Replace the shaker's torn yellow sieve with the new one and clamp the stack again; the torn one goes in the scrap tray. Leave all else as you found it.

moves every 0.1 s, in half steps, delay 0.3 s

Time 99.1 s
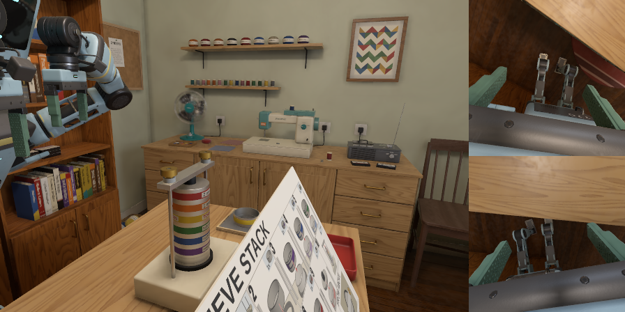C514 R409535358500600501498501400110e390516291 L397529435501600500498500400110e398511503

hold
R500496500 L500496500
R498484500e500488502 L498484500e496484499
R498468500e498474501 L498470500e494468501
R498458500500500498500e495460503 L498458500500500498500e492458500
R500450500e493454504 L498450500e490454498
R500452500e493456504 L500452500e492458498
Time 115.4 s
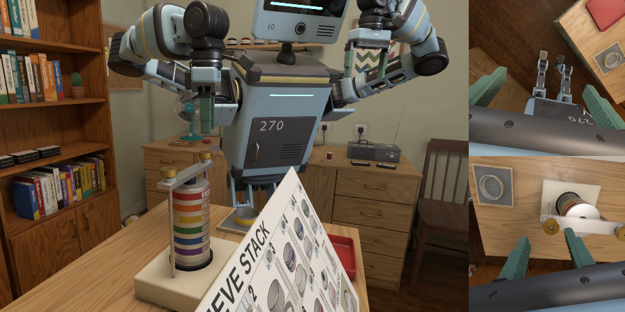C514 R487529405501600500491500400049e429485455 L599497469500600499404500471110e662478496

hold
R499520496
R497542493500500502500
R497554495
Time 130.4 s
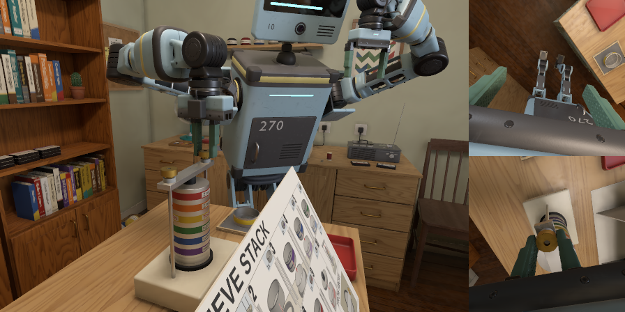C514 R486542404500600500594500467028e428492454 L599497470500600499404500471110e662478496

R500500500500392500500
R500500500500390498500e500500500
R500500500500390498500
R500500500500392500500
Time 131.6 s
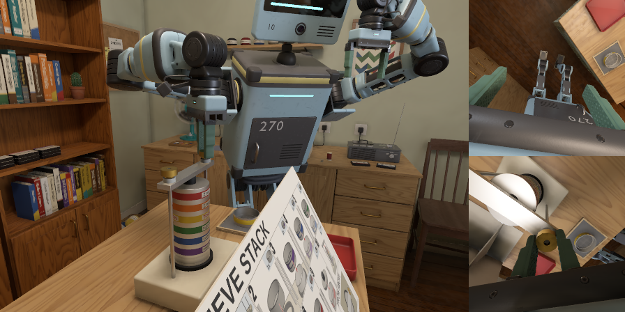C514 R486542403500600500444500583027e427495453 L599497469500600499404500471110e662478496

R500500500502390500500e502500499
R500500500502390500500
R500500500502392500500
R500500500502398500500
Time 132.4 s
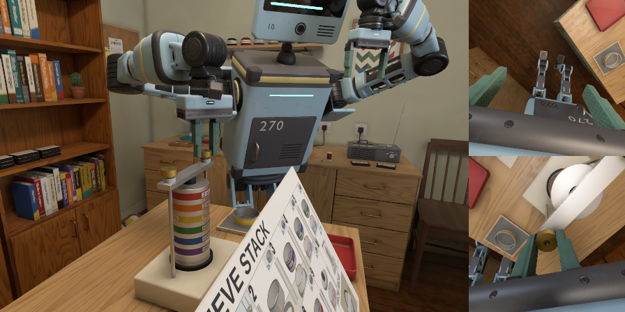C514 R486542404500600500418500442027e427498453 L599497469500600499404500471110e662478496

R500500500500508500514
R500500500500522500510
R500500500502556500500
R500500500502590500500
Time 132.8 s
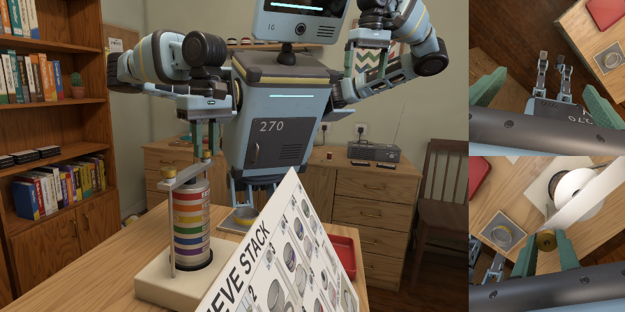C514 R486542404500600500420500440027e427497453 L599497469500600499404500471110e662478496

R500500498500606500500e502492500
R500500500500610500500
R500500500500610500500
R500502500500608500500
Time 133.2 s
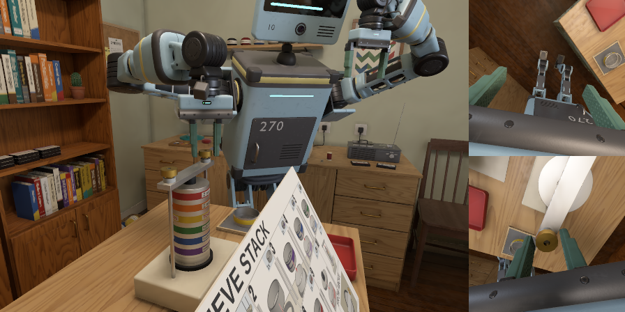C514 R486542403500600501401500486037e427497453 L599497469500600499404500471110e662478496

R500500500500608502500e499492504
R500500500500610502500
R502498500500610500500
R500500500498610500500e499492504
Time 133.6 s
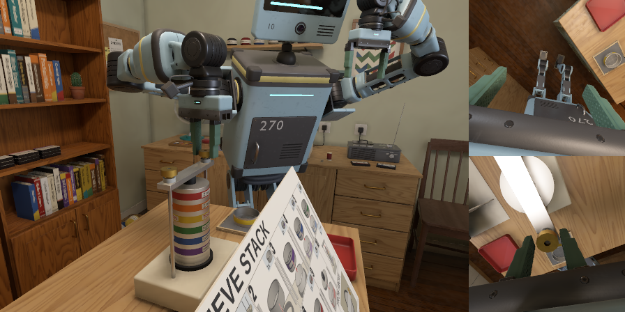C514 R486542403500600500423500564037e427496453 L599497469500600499404500471110e662478496

R500500500498608500500
R500500500500608500500
R500500500500610500500
R500500500500610500500e502494500
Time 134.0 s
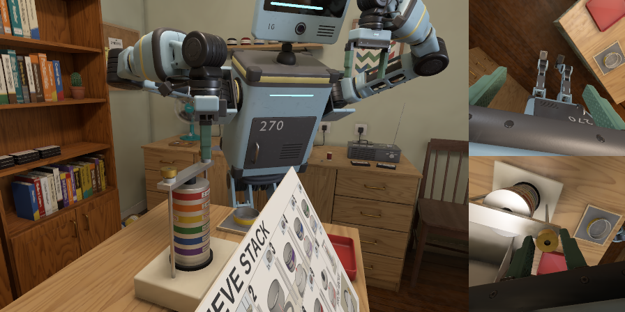C514 R486542403500600500496500600037e427495453 L599497469500600499404500471110e662478496

R500500500500608500500
R500500500500608500500
R500500500500608500500e501488502
R500500500500610502500
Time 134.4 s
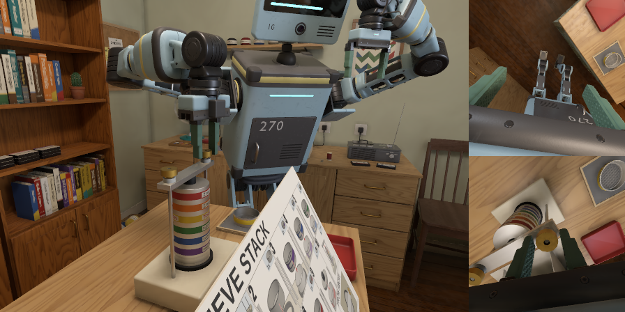C514 R486542403500600500571500570037e427494454 L599497469500600499404500471110e662478496

R500500500500608502500
R500502500500608500500
R500500500500610500500
R500500500500610500500e501490502
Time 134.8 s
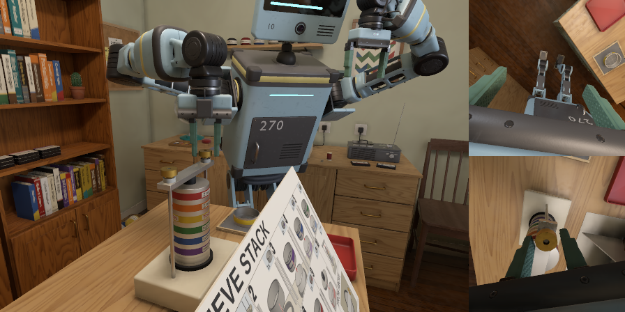C514 R486542403500600500600500505037e428492454 L599497469500600499404500471110e662478496

R500500500500608500500
R500498500500608500500
R500500500500610500500e501490502
R500500500500600500478
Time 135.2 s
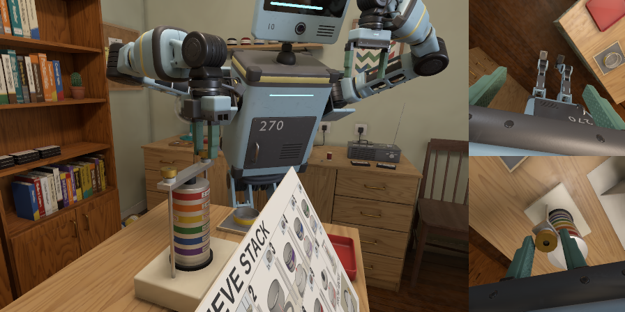C514 R486542403500600500563500423037e428491454 L599497469500600499404500471110e662478496

R500500500500554500500
R500500500500500500500
R500500500500448500500
R500500500500410500500
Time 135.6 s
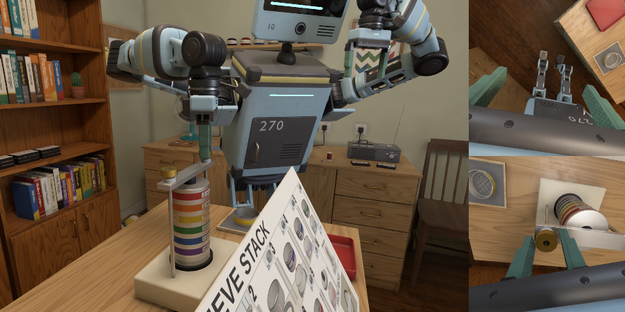C514 R486542403500600500494500400029e428490455 L599497469500600499404500471110e662478496

R500500500500392500500
R500500500500390500500e500504498
R500500498500390500500
R500500498500390500500
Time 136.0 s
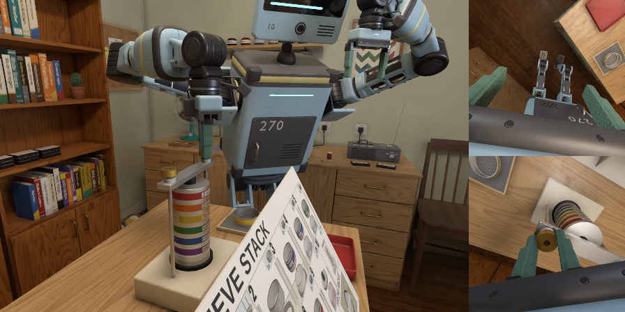C514 R486542404500600500539500408027e428491454 L599497469500600499404500471110e662478496

R500500498500392500500e500500500
R500500498500392500500
R500500498500392500500
R500500498500390500500
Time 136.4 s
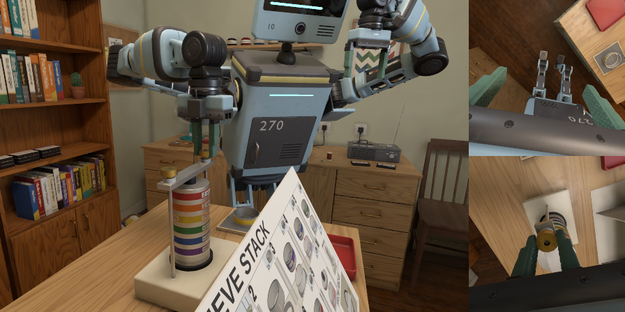C514 R486542404500600500595500467027e428492454 L599497470500600499404500471110e662478496

R500500498500390500500e500502500
R500500498500392500500
R500500498500390500500
R500500498500390500500
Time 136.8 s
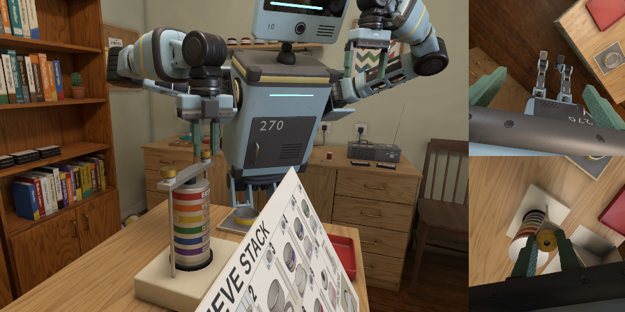C514 R486542404500600500588500548027e427493454 L599497470500600499404500471110e662478496

R500500498500392500500e500500500
R500500498502392500500
R500500498502390500500
R500500500500390498500
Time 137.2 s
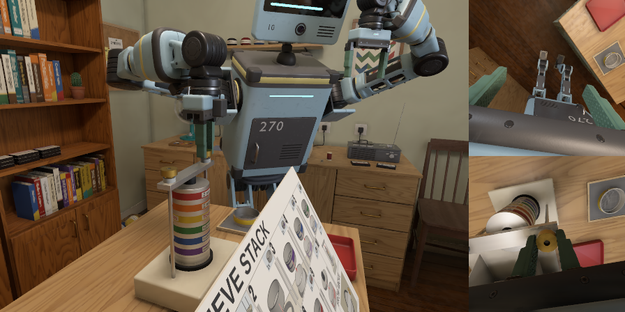C514 R486542403500600500524500597027e427495453 L599497470500600499404500471110e662478496

R500500500500392498500e500500500
R500500500502392500500
R500500500502390500500
R500500500502390500500
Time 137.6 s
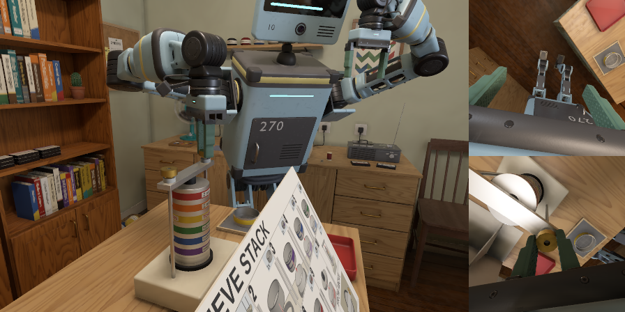C514 R486542403500600500453500588027e427496453 L599497470500600499404500471110e662478496

R500500500502392500500e500502500
R500500500502390500500
R500500500502390500500
R500500500502400500500e502500499
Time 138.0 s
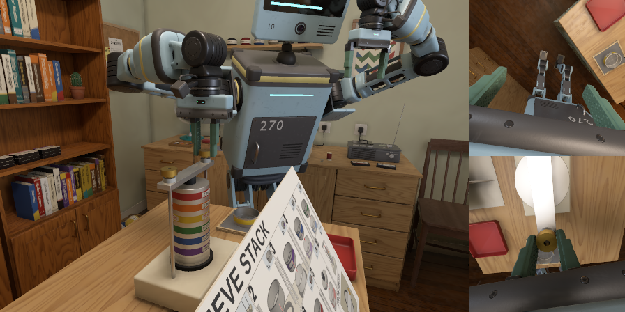C514 R486542403500600500401500515027e427497453 L599497469500600499404500471110e662478496

R500500500500438500500
R500500500500478500500
hold
hold
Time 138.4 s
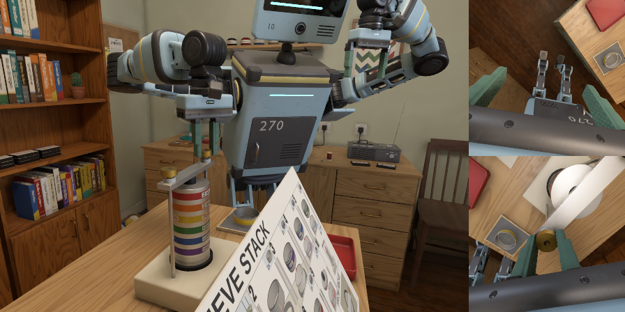C514 R486542403500600500418500443027e427497453 L599497469500600499404500471110e662478496

R500500500500508500515
R500500500500522500510
R500500500500556500500
R500500500500590500500
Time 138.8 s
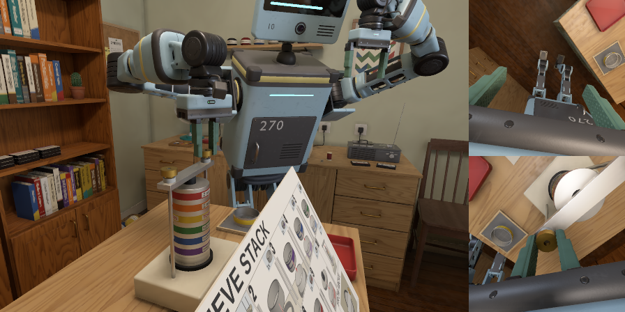C514 R486542403500600500420500440027e427497453 L599497469500600499404500471110e662478496

R500500500500604500500e501492502
R500500500500608500500
R500498500500608500500
R500500500500608500500
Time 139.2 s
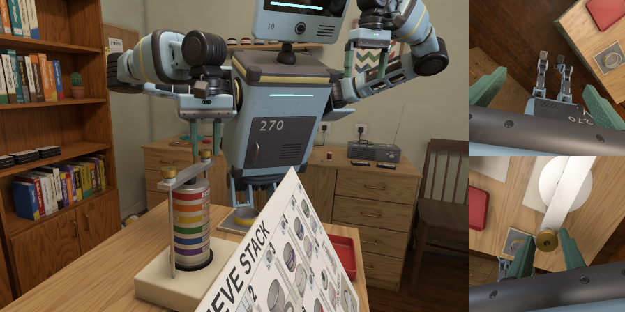C514 R486542403500600500401500486037e427497453 L599497469500600499404500471110e662478496

R500500500500608500500e502494500
R500500500500608500500
R500500500500608500500
R500500500500608500500e502492500
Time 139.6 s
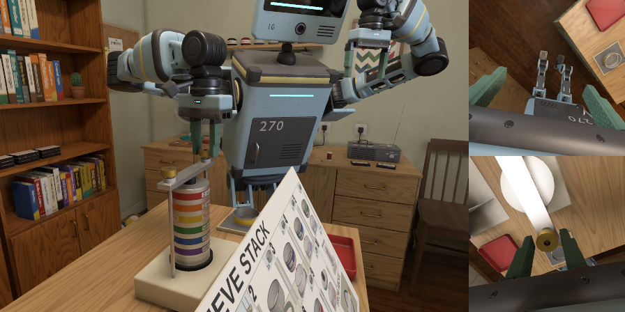C514 R486542403500600500416500555037e427496453 L599497469500600499404500471110e662478496

R500500500500608500500
R502500500500608500500
R500502500500608502500e502494500
R500500500500608502500
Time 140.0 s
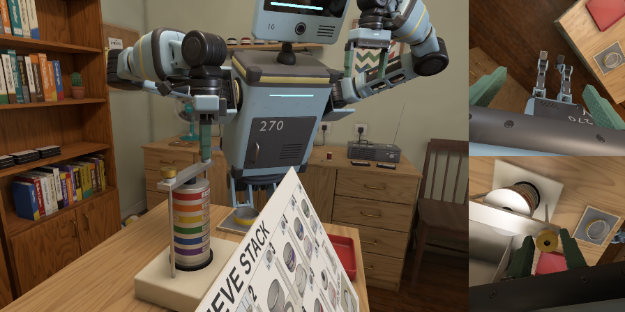C514 R486541403500600500493500600037e427495453 L599497469500600499404500471110e662478496

R500498500500608500500
R500500500500608500500e499492504
R500500500500608500500
R500500500500608500500
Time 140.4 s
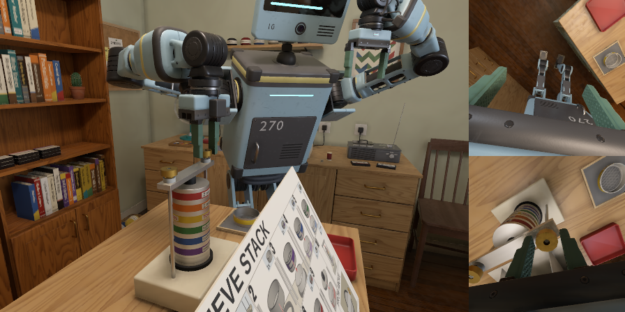C514 R486542403500600500569500573037e428494453 L599497469500600499404500471110e662478496

R500500500500608502500
R500500500500608502500e501488502
R500500500500608500500
R500498500500600500478
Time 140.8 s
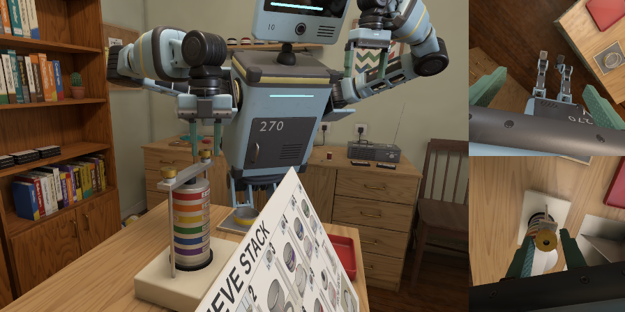C514 R486542403500600501600500499037e428493454 L599497469500600499404500471110e662478496

R500502500500556500500
R500500498500500500500
R500500500500446500500
R500500500500410500500e500500500
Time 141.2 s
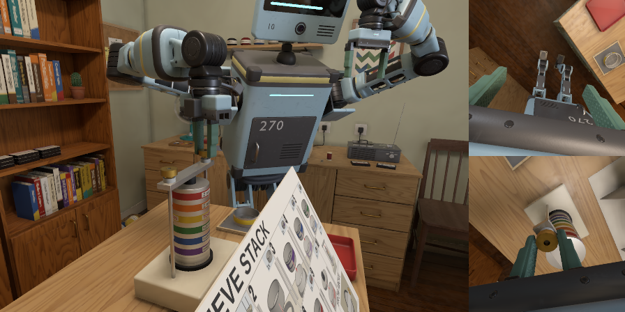C514 R486542404500600501572500431029e428491454 L599497469500600499404500471110e662478496

R500500500500394500500
R500500498500392500500
R500500498500392500500
R500500498500392498500e498504501
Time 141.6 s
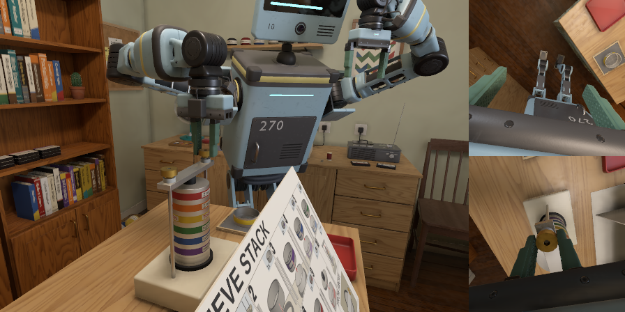C514 R486542404500600501596500471029e428492454 L599497469500600499404500471110e662478496

R500500500500392498500
R500500500500392498500
R500500498500390498500e500504498
R500500498500392498500
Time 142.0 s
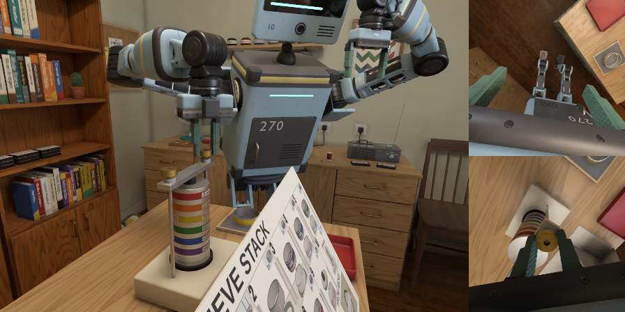C514 R486542404500600501587500550029e428493454 L599497469500600499404500471110e662478496

R500500498500392498500
R500500500500392498500e500502500
R500500500500392498500
R500500500502392500500
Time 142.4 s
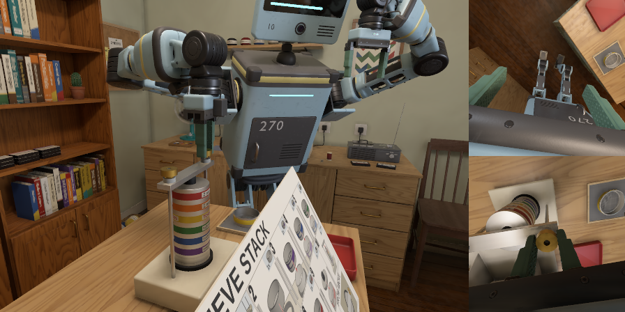C514 R486542403500600500522500598029e428494453 L599497470500600499404500471110e662478496

R500500500502392500500
R500500500502392500500e500500500
R500500500502392500500
R500500500502392500500
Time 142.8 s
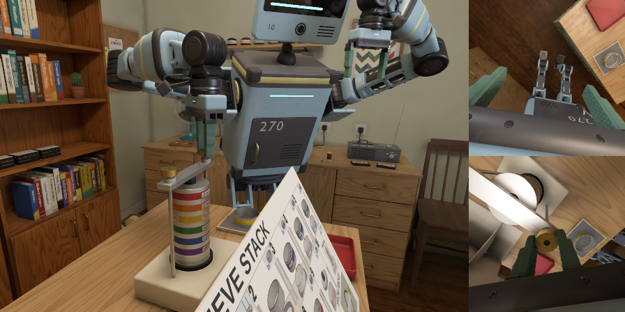C514 R486542403500600500443500582029e427495453 L599497469500600499404500471110e662478496

R500500500502392500500
R500500500500392500500e502500499
R500500500500392500500
R500498500500400500500
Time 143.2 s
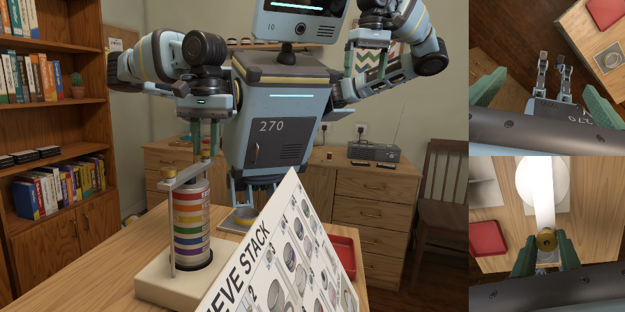C514 R486541403500600500401500514029e427496453 L599497469500600499404500471110e662478496

R500494500500438500500
R500490500500478500500
R500492500
hold
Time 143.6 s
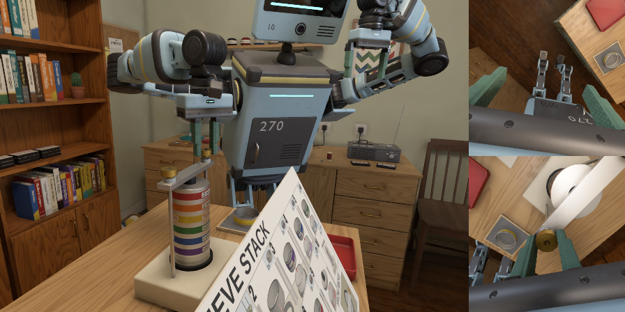C514 R486541403500600500418500442029e427497453 L599497469500600499404500471110e662478496

hold
R500482500
R500468502500502500500
R488470516500514500500
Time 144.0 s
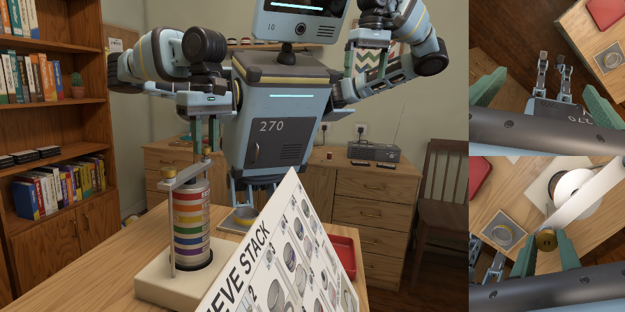C514 R486540403500600500421500439029e427497453 L599497469500600499404500471110e662478496

R472484533500532500500e473500529
R458506550500556500500e457510545
R451526562500576500500
R455538561500586500500
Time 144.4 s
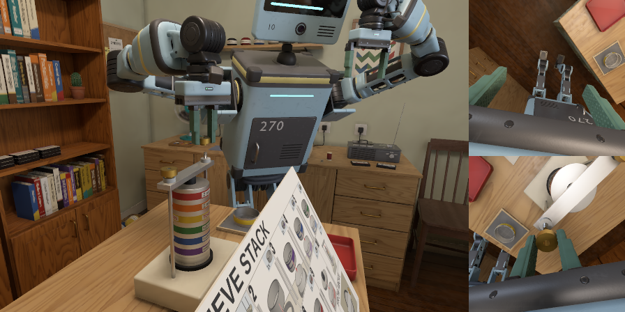C514 R484535406500600500416500445029e427496454 L599497469500600499404500471110e662478496

R461544555502586500500
R469546546502586500500
R474546541500588500500
R477548538500588500500
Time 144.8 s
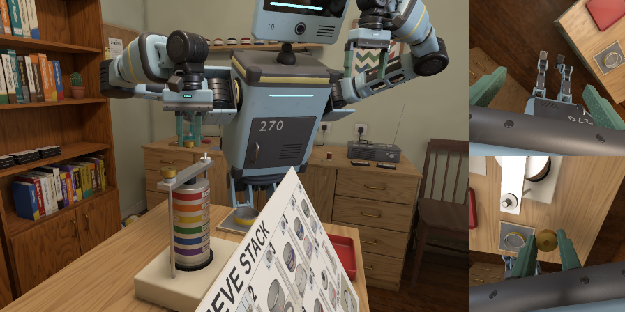C514 R474541418500600500400500500029e416501465 L599497470500600499404500471110e662478496

R479550536500588500500
R482552533500588500500
R485554529500586500500
R488556526500586500500
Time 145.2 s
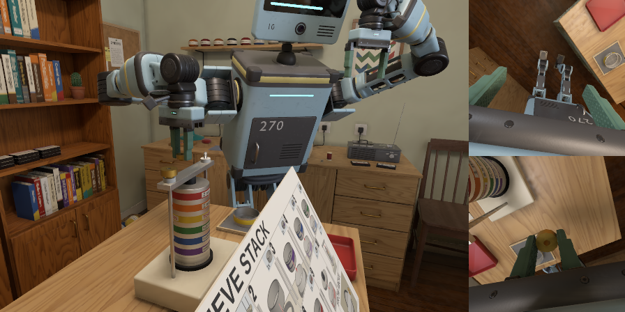C514 R468551428500600500422500562029e410508475 L599497469500600499404500471110e662478496

R489556522500588500500
R491558521500588500500e494516525
R494560519500588500500e495516521
R496562516498586500500e499512514
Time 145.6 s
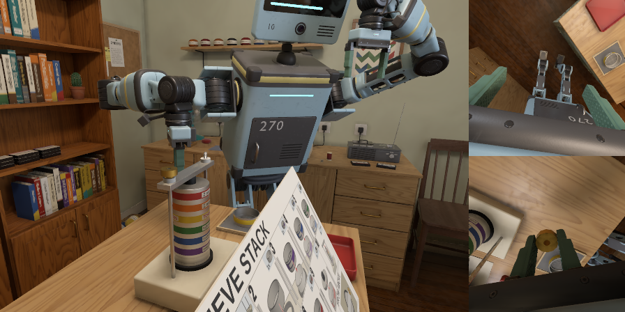C514 R465564434500600501476499597029e406513483 L599497469500600499404500471110e662478496

R500566510498586501500e501504506
R503572507500586502500e504502493
R508574500500588500500
R515580489500586500500
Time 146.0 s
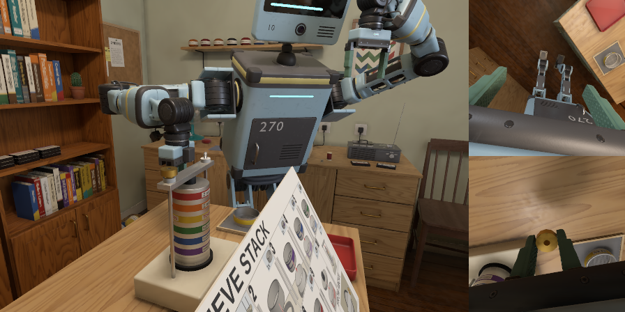C514 R464578438500600500542500591029e405516487 L599497469500600499404500471110e662478496

R519580478498582500500
R522564474498564500500
R520544476498540500500
R512530484500520500500
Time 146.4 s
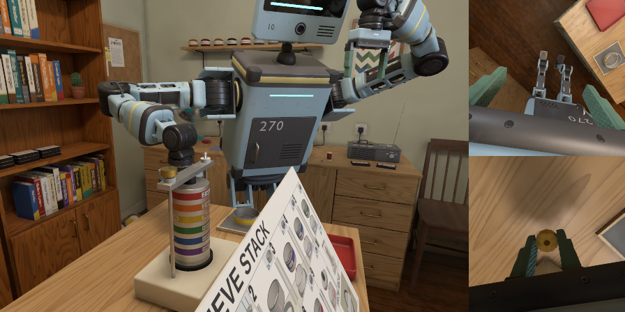C514 R466595437500600501588500547029e407515482 L599497470500600499404500471110e662478496

R503524495
R500522500
R500518500
R500510500
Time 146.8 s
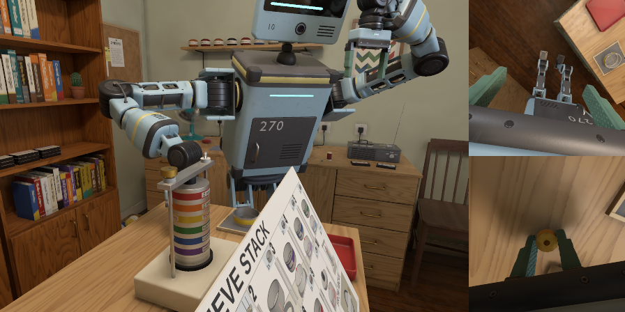C514 R470605432500600501598500521029e412515471 L599497469500600499404500471110e662478496

hold
hold
R500502500
R500500500500500500514
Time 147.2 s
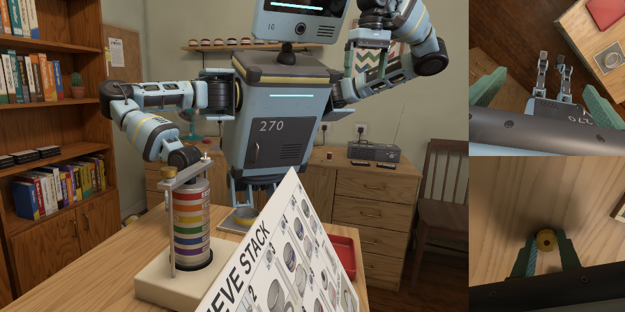C514 R469607433500600500598500521029e413516470 L599497470500600499404500471110e662478496

R500500500500500500512
hold
hold
R500498500
hold
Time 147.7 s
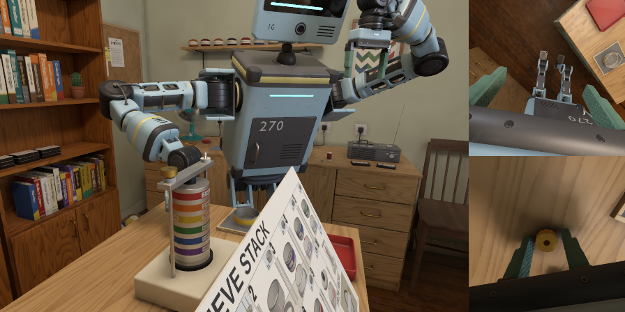C514 R469607433500600501598500521041e412516470 L599497469500600499404500471110e662478496

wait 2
R500488500
R499472498500502500500
R495446495500514500500
R490424490500526500500
R482412479500540500500
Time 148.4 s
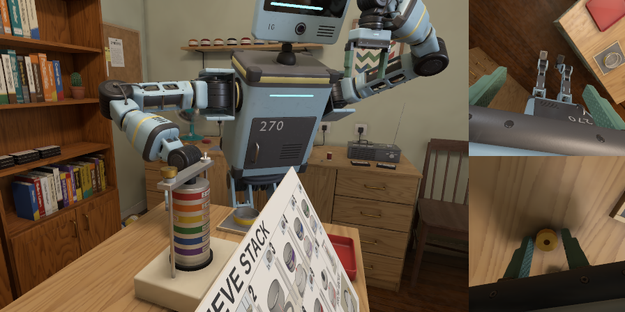C514 R469606433500600501598500521041e412516470 L599497469500600499404500471110e662478496

R478410470500552500503
R478410464500562500500
R479412458502568500500
R482414455502574500500
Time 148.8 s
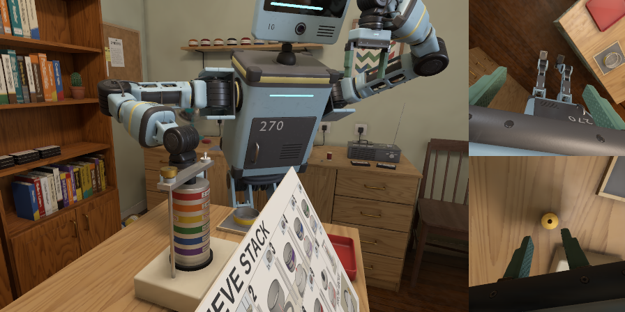C514 R467591430500600500600500502041e409514476 L599497470500600499404500471110e662478496

R487414452500578502504
R490416446500580502500
R495418443500580500500e520470459
R504420439500582500500e527464455
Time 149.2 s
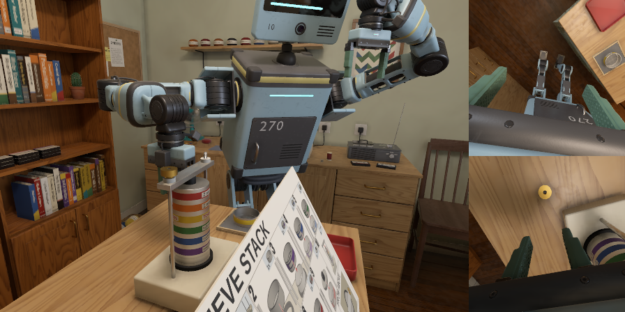C514 R463571421501600500588500453044e409512477 L599497469500600499404500471110e662478496

R511422437500582502500e533462448
R517430434501580502500e544462444
R524432430500576500505e550460444
R530442423500572500500e559456442
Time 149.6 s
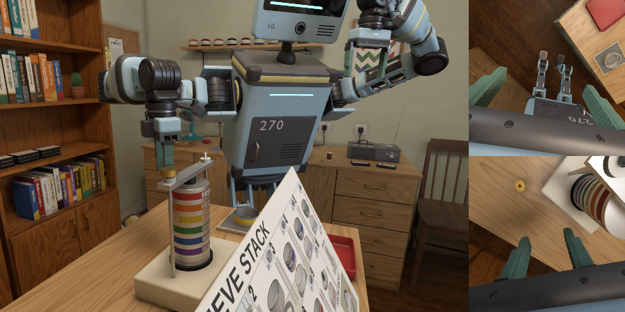C514 R462552408501600500544500410048e414506468 L599497470500600499404500471110e662478496

R533454419500568500500
R532470413498560501497
R529494412500552502500
R518512424500538500500
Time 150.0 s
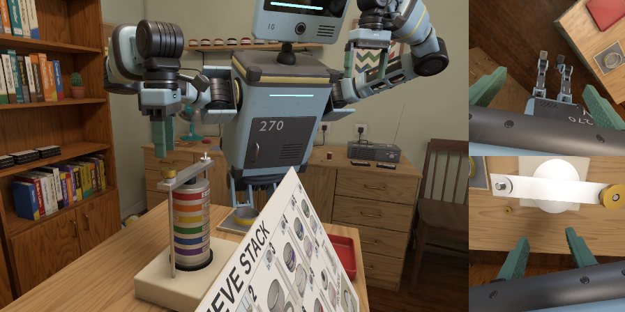C514 R467538393500600501486501401053e425497456 L599497469500600499404500471110e662478496

R506520446498524500500
R500514471
R500506492498502501500
hold
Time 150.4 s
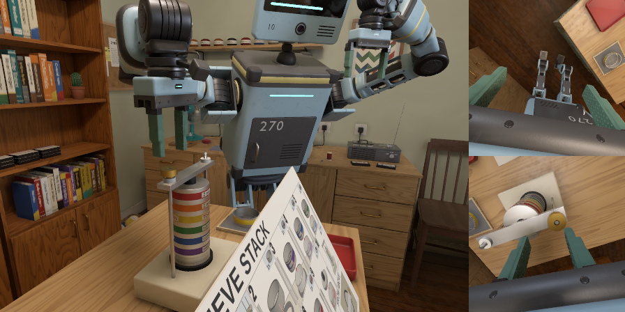C514 R473534374500600501449501414050e441492443 L599497469500600499404500471110e662478496

R498502501500500500500
R498504500
R498516500
R498530500
